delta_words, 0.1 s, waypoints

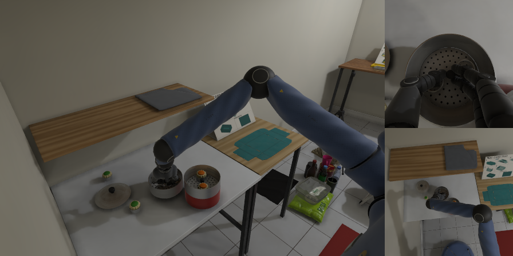R -163 793 872, -12 87 48, 97 -1 26, 8, tips 0 -16 175, 15 14 177, -15 15 177. Base. Camera 851, -2 49 87, 100 3 0

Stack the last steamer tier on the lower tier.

R left 3 up 86 away 8 ccw 12 close 7t500511496i500492497m500491497 B500500500
